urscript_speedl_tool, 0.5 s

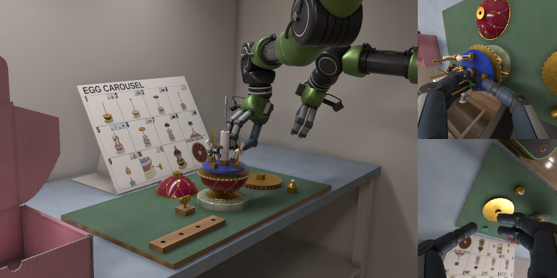R 242 279 1313, -34 94 3, -8 0 -100, 30, tips 0 -24 130, 12 23 131, -12 23 131. L 81 290 1170, -38 81 -45, 56 58 59, 20, tips 0 -1 141, 12 -38 147, -12 -38 147. Base. Camera 422, 1 22 98, 100 -3 0

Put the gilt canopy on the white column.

speedl(in_tool([-0.013, 0.007, 0.019, -0.03, 0.01, 0.00]), a=5) # right
rq_move(165) # right
set_thumb([0.000, -0.013, 0.000]) # right
set_index([0.000, 0.013, -0.001]) # right
set_middle([0.000, 0.016, 0.000]) # right
speedl(in_tool([-0.001, -0.046, -0.073, 0.00, 0.01, 0.01]), a=5) # left
rq_move(216) # left
set_thumb([0.000, 0.000, 0.000]) # left
set_index([0.000, 0.000, 0.000]) # left
set_middle([0.000, 0.000, 0.000]) # left
set_base([0.000, 0.000, 0.000])
